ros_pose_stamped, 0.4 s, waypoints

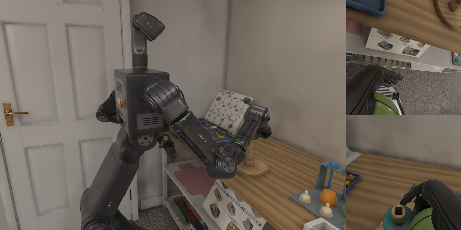R 554 -118 983, -2 57 -82, 100 0 -2, 36, tips 15 9 125, 19 77 125, 6 43 74, -10 40 66, -21 39 60. L 204 140 848, -33 -88 -33, -77 5 64, 96, tips 15 12 123, 21 -106 124, 4 -106 125, -13 -107 122, -28 -104 102. Base. Camera -236 -947 1383, 38 89 -27, 92 -39 0
right_pose: {position: {x: 0.5536, y: -0.1178, z: 0.9828}, orientation: {x: -0.678, y: -0.671, z: -0.205, w: 0.220}}
right_gripper: {position: 0.0360}
right_thumb: {thumb_x: 0.0148, thumb_y: 0.0093, thumb_z: 0.1247}
right_index: {index_x: 0.0195, index_y: 0.0773, index_z: 0.1254}
right_middle: {middle_x: 0.0063, middle_y: 0.0433, middle_z: 0.0742}
right_ring: {ring_x: -0.0098, ring_y: 0.0399, ring_z: 0.0664}
right_little: {little_x: -0.0213, little_y: 0.0393, little_z: 0.0601}
left_pose: {position: {x: 0.2041, y: 0.1397, z: 0.8481}, orientation: {x: 0.676, y: -0.458, z: 0.135, w: 0.561}}
left_gripper: {position: 0.0960}
left_thumb: {thumb_x: 0.0151, thumb_y: 0.0120, thumb_z: 0.1231}
left_index: {index_x: 0.0211, index_y: -0.1057, index_z: 0.1242}
left_middle: {middle_x: 0.0040, middle_y: -0.1062, middle_z: 0.1253}
left_ring: {ring_x: -0.0125, ring_y: -0.1069, ring_z: 0.1215}
left_little: {little_x: -0.0281, little_y: -0.1044, little_z: 0.1022}
base: {forward: 0.0000, left: 0.0000, turn_left: 0.000}

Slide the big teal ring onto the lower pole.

right_pose: {position: {x: 0.5532, y: -0.1172, z: 0.9197}, orientation: {x: -0.678, y: -0.671, z: -0.205, w: 0.220}}
right_gripper: {position: 0.0207}
right_thumb: {thumb_x: 0.0150, thumb_y: 0.0167, thumb_z: 0.1244}
right_index: {index_x: 0.0202, index_y: 0.0688, index_z: 0.1244}
right_middle: {middle_x: 0.0063, middle_y: 0.0432, middle_z: 0.0742}
right_ring: {ring_x: -0.0098, ring_y: 0.0399, ring_z: 0.0655}
right_little: {little_x: -0.0210, little_y: 0.0393, little_z: 0.0602}
left_pose: {position: {x: 0.2042, y: 0.1398, z: 0.8481}, orientation: {x: 0.676, y: -0.458, z: 0.135, w: 0.562}}
left_thumb: {thumb_x: 0.0150, thumb_y: 0.0120, thumb_z: 0.1231}
left_index: {index_x: 0.0211, index_y: -0.1056, index_z: 0.1242}
left_ring: {ring_x: -0.0126, ring_y: -0.1069, ring_z: 0.1215}
base: {forward: 0.0000, left: -0.0002, turn_left: 0.000}
